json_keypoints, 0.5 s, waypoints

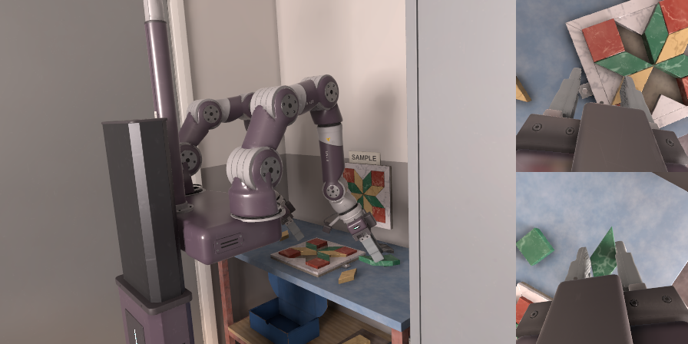R 423 -254 84, 31 -39 -87, -78 -62 0, 37. L 441 101 64, 45 -27 -85, -50 -87 1, 56. Base. Camera -479 -927 527, 59 79 -16, 79 -61 -8
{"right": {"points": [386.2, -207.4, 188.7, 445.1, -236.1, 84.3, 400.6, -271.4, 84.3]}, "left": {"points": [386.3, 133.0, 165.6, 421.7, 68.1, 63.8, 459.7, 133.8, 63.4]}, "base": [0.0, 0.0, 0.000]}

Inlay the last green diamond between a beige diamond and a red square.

{"right": {"points": [348.2, -32.7, 187.8, 406.3, -39.7, 82.5, 400.6, -58.9, 82.6]}, "left": {"points": [418.4, 212.2, 166.3, 476.0, 169.5, 62.8, 481.9, 245.1, 62.7]}, "base": [-0.1, -0.1, 0.000]}
